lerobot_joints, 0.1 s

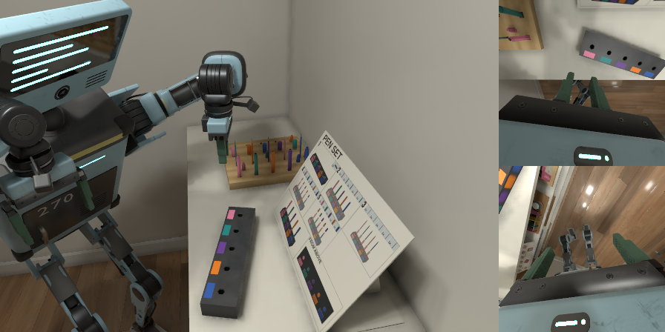R joints 150 35 -80 121 -56 99 -89, 347 -115 1065, 0 0 -100, 0 -100 0, 110. L joints 156 61 -98 119 -65 101 -87, 410 288 1033, 0 0 -100, 57 -82 0, 30. Torso joints 335. Base. Camera 952 -259 1489, -54 65 -54, 79 62 -4
{"right_j1.pos": 150.4, "right_j2.pos": 34.6, "right_j3.pos": -80.2, "right_j4.pos": 121.2, "right_j5.pos": -56.1, "right_j6.pos": 98.7, "right_j7.pos": -88.6, "right_grip.pos": 100, "left_j1.pos": 156.1, "left_j2.pos": 61.1, "left_j3.pos": -98.0, "left_j4.pos": 118.6, "left_j5.pos": -64.9, "left_j6.pos": 101.4, "left_j7.pos": -86.6, "left_grip.pos": 27, "t1.pos": 334.9, "forward.pos": 0.0, "left.pos": 0.0, "turn_left.pos": 0.0}

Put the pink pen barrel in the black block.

{"right_j1.pos": 150.4, "right_j2.pos": 34.5, "right_j3.pos": -80.2, "right_j4.pos": 121.2, "right_j5.pos": -56.1, "right_j6.pos": 98.8, "right_j7.pos": -88.5, "right_grip.pos": 100, "left_j1.pos": 157.0, "left_j2.pos": 68.5, "left_j3.pos": -98.0, "left_j4.pos": 122.0, "left_j5.pos": -65.8, "left_j6.pos": 104.0, "left_j7.pos": -80.9, "left_grip.pos": 27, "t1.pos": 334.9, "forward.pos": 0.0, "left.pos": 0.0, "turn_left.pos": 0.0}
